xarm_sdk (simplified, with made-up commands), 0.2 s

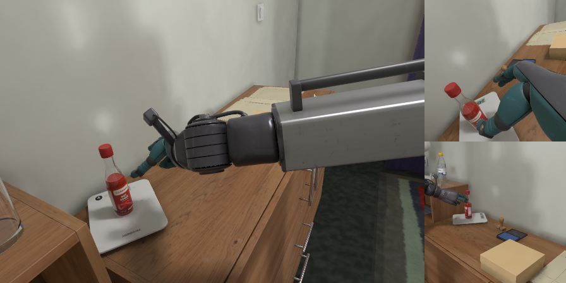R 450 720 169, 37 74 -56, 89 -45 -1, 79, tips 15 0 122, 24 94 122, 7 95 123, -8 32 78, -18 32 70. Camera -62 679 457, 87 -18 -46, -25 -96 -9
arm.set_servo_cartesian([450.1, 720.5, 169.4, -179.1, -55.6, 62.6])
arm.set_gripper_position(725)
arm.move_thumb(15.3, 0.0, 122.2)
arm.move_index(24.0, 94.1, 121.9)
arm.move_middle(6.8, 94.7, 123.3)
arm.move_ring(-8.4, 31.6, 77.9)
arm.move_little(-18.0, 32.0, 70.0)

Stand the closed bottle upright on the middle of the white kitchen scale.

finish()
